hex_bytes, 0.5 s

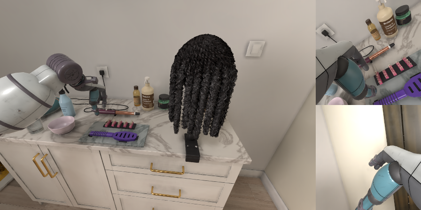R 582 -70 119, 20 58 79, 90 -42 8, 119, tips 21 -14 152, 30 130 154, 6 130 155. L -286 332 580, 0 100 0, -11 0 -99, 31, tips 22 -23 153, 22 -93 154, 8 -54 93. Base. Head 6 29. Camera 484, 0 48 88, 100 0 0

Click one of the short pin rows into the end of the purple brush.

8008008008008008000008008008008008008008008008009DA74D90E7FE8007E5BE6800800800800800800800800800800800800800800
